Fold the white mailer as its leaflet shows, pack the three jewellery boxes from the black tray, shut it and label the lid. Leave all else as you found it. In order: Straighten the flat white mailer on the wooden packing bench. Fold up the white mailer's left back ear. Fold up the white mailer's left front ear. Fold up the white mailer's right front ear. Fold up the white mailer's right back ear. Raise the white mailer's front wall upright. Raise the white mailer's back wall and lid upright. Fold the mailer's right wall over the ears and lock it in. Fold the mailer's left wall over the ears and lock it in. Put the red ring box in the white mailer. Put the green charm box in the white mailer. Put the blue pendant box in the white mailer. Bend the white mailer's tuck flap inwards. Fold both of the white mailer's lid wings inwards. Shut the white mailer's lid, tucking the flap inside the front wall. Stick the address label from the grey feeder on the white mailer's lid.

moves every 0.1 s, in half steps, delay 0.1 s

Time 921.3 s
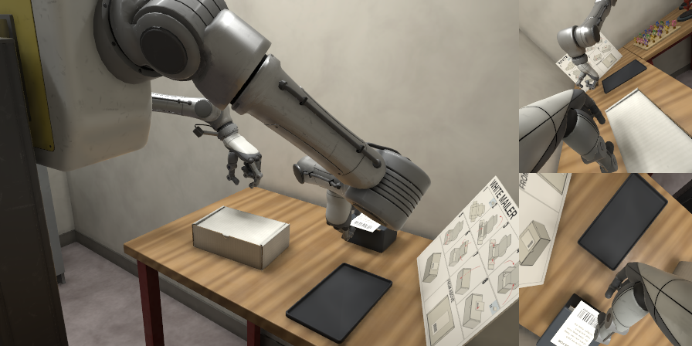C520 R569631505551552568469585458016t516528622i518574623m507547581r489543572e552565399 L492615530501600500413500550021t515475622i517423623m507453581r489457571e384549540

hold
hold
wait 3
L497498497
hold
R499498499 L499498499
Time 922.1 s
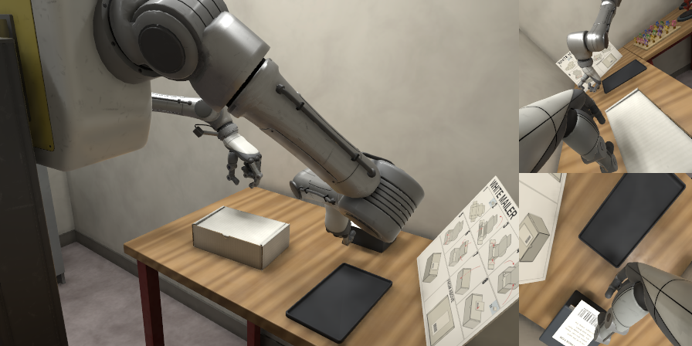C520 R568632505553547571472588462016t516528622i518574623m507547581r489543572e550567397 L492614530501600500413500550021t515475622i517423623m507453581r489457571e384549540

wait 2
R509516517t500503500i500497500
R519532532t501506499i501494498m500500499r500500499
R522528535500502500500t500501500i500499500r500501500
R521514530t500502500i500498500
R519504526t500499500i500501501m500500501e490504534
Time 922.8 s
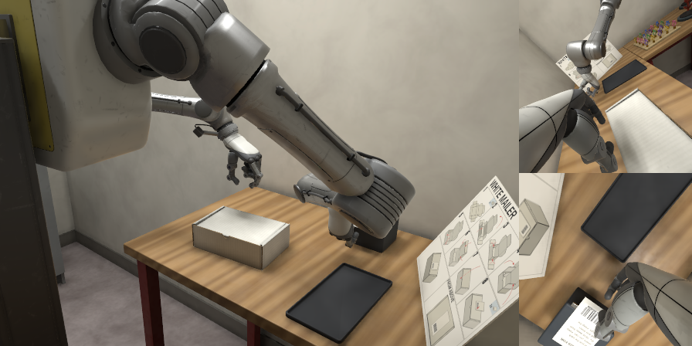C520 R572638511553547570472588462010t517532622i518570622m507547580r489543571e549569404 L492615530501600500413500550021t515475622i517423623m507453581r489457571e385549540

R515500522
R506498511t500499500r500499500
R500496503
hold
hold
